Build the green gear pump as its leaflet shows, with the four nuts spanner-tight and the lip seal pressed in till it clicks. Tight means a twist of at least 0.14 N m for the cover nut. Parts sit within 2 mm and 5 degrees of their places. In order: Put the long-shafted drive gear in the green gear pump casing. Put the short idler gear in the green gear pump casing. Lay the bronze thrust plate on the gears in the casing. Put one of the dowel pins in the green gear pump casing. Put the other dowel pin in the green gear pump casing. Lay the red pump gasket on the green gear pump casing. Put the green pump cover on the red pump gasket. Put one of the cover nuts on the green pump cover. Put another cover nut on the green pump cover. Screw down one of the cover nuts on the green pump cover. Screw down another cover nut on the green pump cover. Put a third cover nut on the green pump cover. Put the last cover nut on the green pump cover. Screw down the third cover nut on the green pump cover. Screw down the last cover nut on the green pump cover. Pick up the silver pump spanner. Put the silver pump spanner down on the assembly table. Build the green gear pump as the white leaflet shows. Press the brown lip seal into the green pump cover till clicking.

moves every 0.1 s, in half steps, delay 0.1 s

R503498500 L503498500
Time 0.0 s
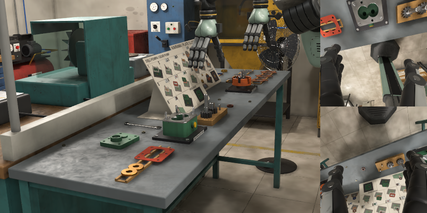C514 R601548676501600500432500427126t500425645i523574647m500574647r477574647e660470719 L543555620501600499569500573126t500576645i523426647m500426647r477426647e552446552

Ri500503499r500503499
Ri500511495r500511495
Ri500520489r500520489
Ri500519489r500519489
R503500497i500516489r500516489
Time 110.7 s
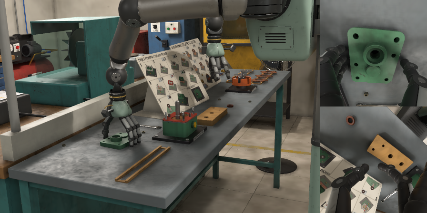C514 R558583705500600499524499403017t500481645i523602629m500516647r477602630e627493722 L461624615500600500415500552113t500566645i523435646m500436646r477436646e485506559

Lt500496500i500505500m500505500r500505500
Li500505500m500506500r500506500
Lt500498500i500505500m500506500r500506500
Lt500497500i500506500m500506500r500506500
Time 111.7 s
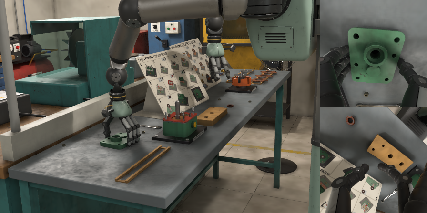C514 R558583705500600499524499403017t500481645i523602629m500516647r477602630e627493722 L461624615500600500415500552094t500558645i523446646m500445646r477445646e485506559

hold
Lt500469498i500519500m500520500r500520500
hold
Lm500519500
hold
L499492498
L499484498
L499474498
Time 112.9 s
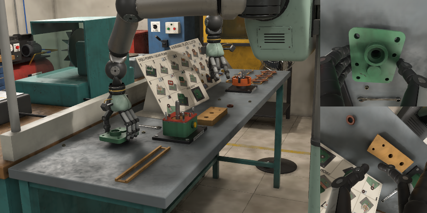C514 R558583705500600499524499403017t500481645i523602629m500516647r477602630e627493722 L461616615500600500415500552092t500557645i523448647m500448647r477448647e484502557

L507410499
L523418502
L539420510500498500500e505454496
L562432516500496500500e507462505
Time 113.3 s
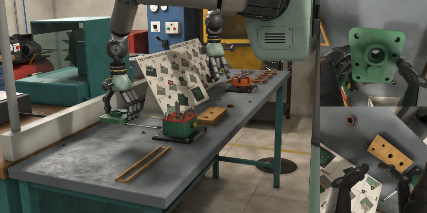C514 R558583705500600499524499403017t500481645i523602629m500516647r477602630e627493722 L463598616500600500414500552092t500557645i523448647m500448647r477448647e483491553

L582446521500496500500e509472514
L594456524500494500500e511478522
L594460527500494500500e511484527
L595462528500496500500e512486531
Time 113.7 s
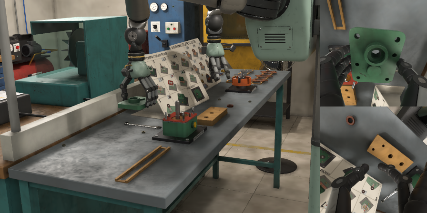C514 R558583705500600499524499403017t500481645i523602629m500516647r477602630e627493722 L478589620500600500413500549092t500558645i523448647m500448647r477448647e485484554

L597464527500494500500e515486534
L595464525500494500500e516486536
L594464524500496500500e520490543
L593470525502496499500e528478550
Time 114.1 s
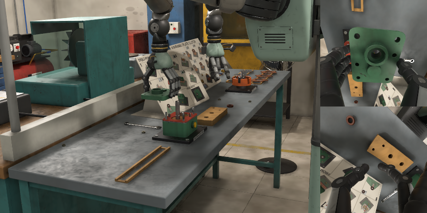C514 R558584705500600499524499403017t500481645i523602629m500516647r477602630e627493722 L499583627500600500411500545092t500558645i523448647m500448647r477448647e488481561

L586484523502494499500e533474553
L558510514e524494542
L531530506e511520530
L509524498e503518513
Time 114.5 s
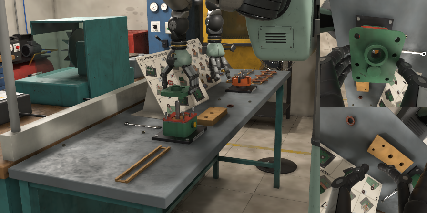C514 R558583705500600499524499403017t500481645i523602629m500516647r477602630e627493722 L516582633500600500409500542092t500558645i523448647m500448647r477448647e493478570

Le502504506
hold
hold
hold
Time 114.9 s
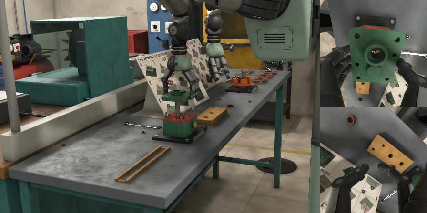C514 R558583705500600499524499403017t500481645i523602629m500516647r477602630e627493722 L517586633500600500409500542092t500558645i523448647m500448647r477448647e493481572

hold
hold
hold
L502490496
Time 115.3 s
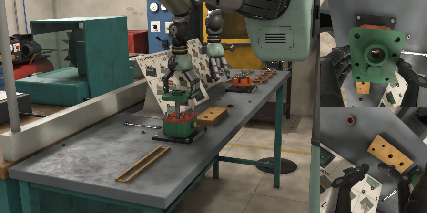C514 R558583705500600499524499403017t500481645i523602629m500516647r477602630e627493722 L517586633500600500409500542092t500558645i523448647m500448647r477448647e493481572

hold
hold
hold
L502492496
L502496496500498503500
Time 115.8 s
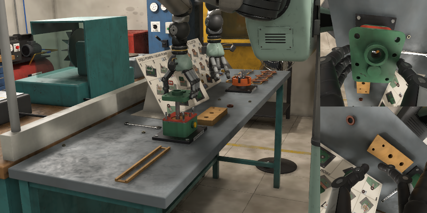C514 R558583705500600499524499403017t500481645i523602629m500516647r477602630e627493722 L518586633500600500409500542092t500558645i523448647m500448647r477448647e493481572

L505500496498498504500
L505502496
L502502496
L500500497
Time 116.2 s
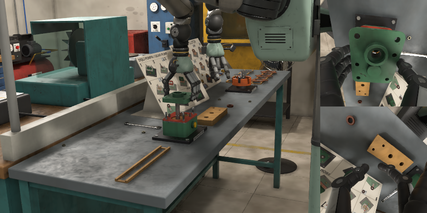C514 R558583705500600499524499403017t500481645i523602629m500516647r477602630e627493722 L518588633499600499409499541092t500558645i523448647m500448647r477448647e493482573

L500500497
L502502496
L503502497
L503500497
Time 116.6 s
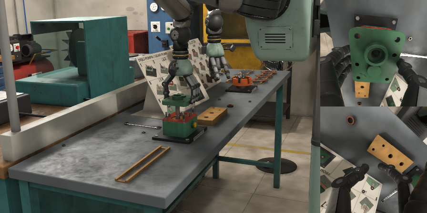C514 R558583705500600499524499403017t500481645i523602629m500516647r477602630e627493722 L518591633499600499409499541092t500558645i523448647m500448647r477448647e493484574

L503500497
L502500496
L502500496t500467498i500517499r500518499
L502502496
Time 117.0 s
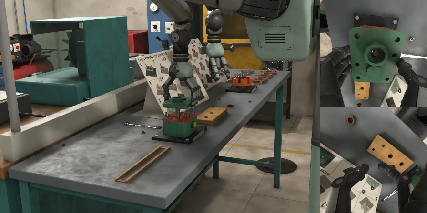C514 R558583705500600499524499403017t500481645i523602629m500516647r477602630e627493722 L518593633499600499409499541092t500558645i523448647m500448647r477448647e493485574

L503502497
L503502497
L503500497
L502500496
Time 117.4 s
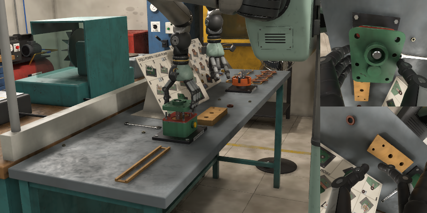C514 R558583705500600499524499403017t500481645i523602629m500516647r477602630e627493722 L518596633499600499409499541092t500558645i523448647m500448647r477448647e493487575

L502500496
L502502496
L502500499
L502500499
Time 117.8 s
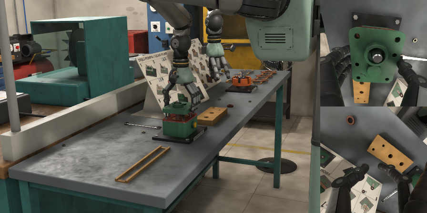C514 R558583705500600499524499403017t500481645i523602629m500516647r477602630e627493722 L518599633499600499409499541092t500558645i523448647m500448647r477448647e493489575

L503502497
L503504497
L503502497
L503500497
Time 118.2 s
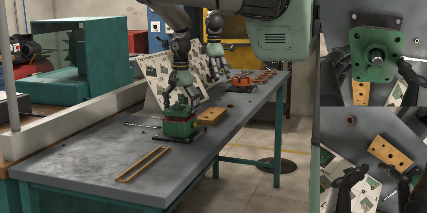C514 R558583705500600499524499403017t500481645i523602629m500516647r477602630e627493722 L518601633499600499409499541092t500558645i523448647m500448647r477448647e493490576

L503500497
L503500497
L502502496
L503502497
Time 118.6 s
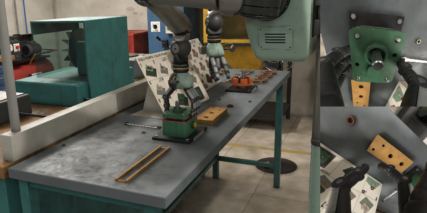C514 R558583705500600499524499403017t500481645i523602629m500516647r477602630e627493722 L518603633499600499409499541092t500558645i523448647m500448647r477448647e493492576

L503502497
L503498497
hold
hold
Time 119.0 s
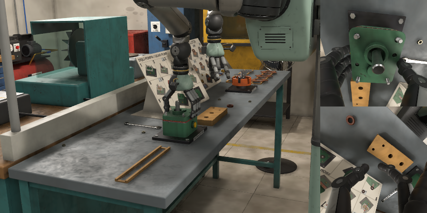C514 R558583705500600499524499403017t500481645i523602629m500516647r477602630e627493722 L518605633499600499409499541092t500558645i523448647m500448647r477448646e493493576

L503490497
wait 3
L502490496
L502490496500500500500
hold
hold
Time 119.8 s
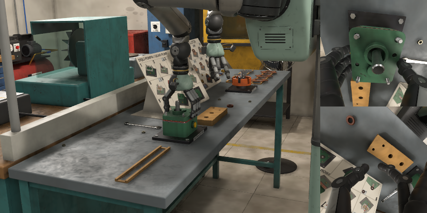C514 R558583705500600499524499403017t500481645i523602629m500516647r477602630e627493722 L518605633499600499409500541092t500558645i523448647m500448647r477448646e493493576

L503498497t500477500i500512500m500512500r500512500
Lt500493501i500503500m500504500r500504500
Lt500501500i500499500m500499500r500499500
hold
Li500499500m500499500r500499500
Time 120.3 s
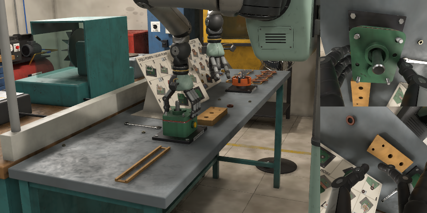C514 R558583705500600499524499403017t500481645i523602629m500516647r477602630e627493722 L518605633499600499409500541094t500560645i523448646m500447647r477447646e493494576

Lt500499500i500499500m500499500r500499500
Lt500502500i500496500m500496500r500496500
Lt500505500i500493500m500493500r500493500
Lt500508500i500491500m500490500r500491500
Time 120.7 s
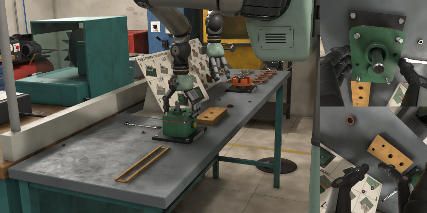C514 R558583705500600499524499403017t500481645i523602629m500516647r477602630e627493722 L518605633499600499409500541099t500561645i523445647m500444647r477444646e493493576

Li500492500m500492500r500492500
Lt500503500
Lt500499500
Lt500499500
